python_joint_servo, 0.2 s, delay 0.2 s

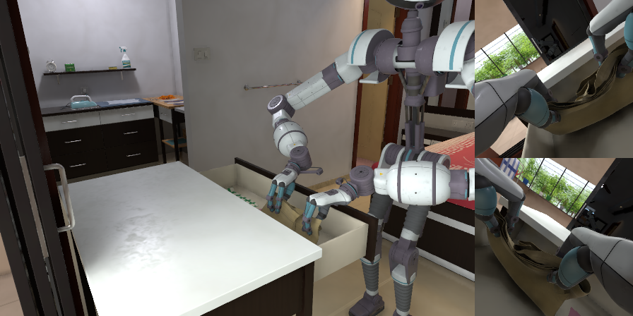R joints 53 50 -82 111 -20 -47 88, 639 -111 817, 43 12 -89, 86 23 45, 4, tips 21 41 154, 29 65 156, 5 66 155. L joints 44 41 -71 109 -20 -54 80, 644 63 812, 44 -8 -89, -88 15 -45, 0, tips 22 -46 154, 32 -63 155, 5 -62 155. Torso joints 547. Base. Camera 1387 784 1394, -51 -80 -30, -84 55 -3
right.servo_j([0.918, 0.864, -1.432, 1.932, -0.341, -0.821, 1.536])
right.gripper.move(0.004)
right.move_thumb(0.021, 0.041, 0.154)
right.move_index(0.029, 0.065, 0.156)
right.move_middle(0.005, 0.066, 0.155)
left.servo_j([0.764, 0.716, -1.246, 1.907, -0.346, -0.949, 1.399])
left.gripper.move(0.000)
left.move_thumb(0.022, -0.046, 0.154)
left.move_index(0.032, -0.063, 0.155)
left.move_middle(0.005, -0.062, 0.155)
torso.move(0.547)
base.move(0.000, 0.000, 0.000)

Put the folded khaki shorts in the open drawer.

right.servo_j([0.940, 0.867, -1.464, 1.949, -0.209, -0.850, 1.462])
right.gripper.move(0.000)
right.move_thumb(0.026, 0.081, 0.137)
right.move_index(0.028, 0.038, 0.143)
right.move_middle(0.007, 0.053, 0.148)
left.servo_j([0.771, 0.721, -1.263, 1.922, -0.229, -0.985, 1.343])
left.move_thumb(0.026, -0.085, 0.137)
left.move_index(0.028, -0.037, 0.143)
left.move_middle(0.007, -0.051, 0.148)
